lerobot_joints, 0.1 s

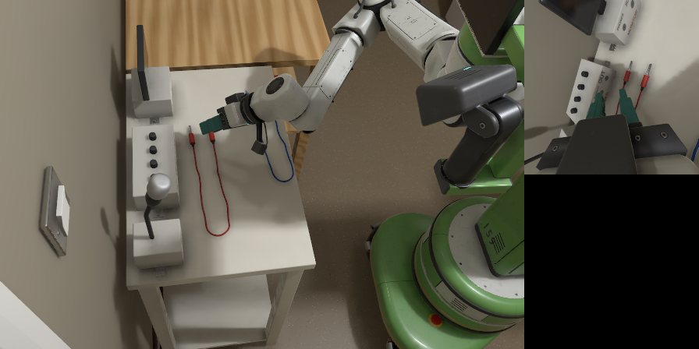R joints 86 79 -123 134 9 -67 133, 788 -179 113, 69 -21 -69, -67 -55 -50, 28. Torso joints 396. Base. Camera 792 548 1024, -10 -54 -84, -99 8 7
{"j1.pos": 85.8, "j2.pos": 78.7, "j3.pos": -123.4, "j4.pos": 133.5, "j5.pos": 9.5, "j6.pos": -67.1, "j7.pos": 133.0, "grip.pos": 30, "t1.pos": 396.5, "forward.pos": 0.0, "left.pos": 0.0, "turn_left.pos": 0.0}

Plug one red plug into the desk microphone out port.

{"j1.pos": 77.2, "j2.pos": 82.1, "j3.pos": -116.2, "j4.pos": 129.4, "j5.pos": 33.9, "j6.pos": -76.8, "j7.pos": 135.6, "grip.pos": 30, "t1.pos": 397.5, "forward.pos": 0.1, "left.pos": 0.0, "turn_left.pos": 0.0}
